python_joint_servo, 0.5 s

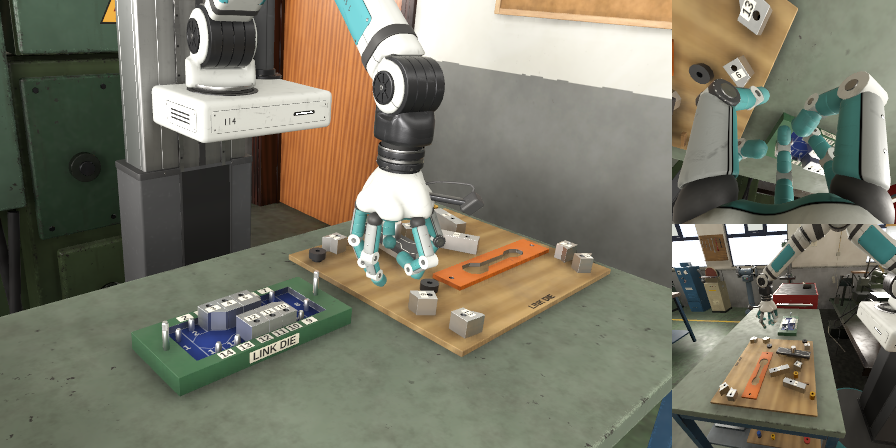R joints 10 43 87 0 50 106, 653 -109 95, -1 0 -100, -44 -90 0, 35, tips 0 -41 146, 26 -8 108, 10 14 147, -11 15 147, -25 -9 108. Torso joints 742. Base. Camera 1150 -684 457, -68 64 -36, 67 74 6
arm.servo_j([0.183, 0.751, 1.523, -0.002, 0.874, 1.845])
arm.gripper.move(0.035)
arm.move_thumb(0.000, -0.041, 0.146)
arm.move_index(0.026, -0.008, 0.108)
arm.move_middle(0.010, 0.014, 0.147)
arm.move_ring(-0.011, 0.015, 0.147)
arm.move_little(-0.025, -0.009, 0.108)
torso.move(0.742)
base.move(0.000, 0.000, 0.000)

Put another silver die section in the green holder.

arm.servo_j([0.058, 0.936, 1.244, -0.001, 0.962, 1.552])
arm.gripper.move(0.036)
arm.move_thumb(0.000, -0.042, 0.146)
arm.move_index(0.026, -0.008, 0.109)
arm.move_middle(0.010, 0.015, 0.147)
arm.move_ring(-0.010, 0.014, 0.146)
